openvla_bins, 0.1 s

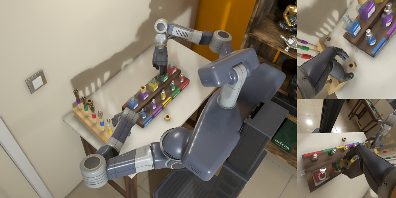R 76 -156 1665, 0 52 85, -3 85 -52, 25, tips 15 27 124, 24 67 125, 6 67 125, -10 42 56, -22 42 51. L -114 147 1551, 5 69 72, 49 61 -62, 55, tips 15 -12 125, 24 -82 126, 6 -82 125, -10 -40 66, -21 -39 59. Base. Camera 1382, 1 -60 -80

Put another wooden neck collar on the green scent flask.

128 128 128 128 145 150 27 128 128 128 128 128 128 128 128 128 128 128 128 128 128 128 128 128 128 128 128 128 148 128 128 128 128 128 128 128 128 128 128 128 128 128 128 128 128 128 128
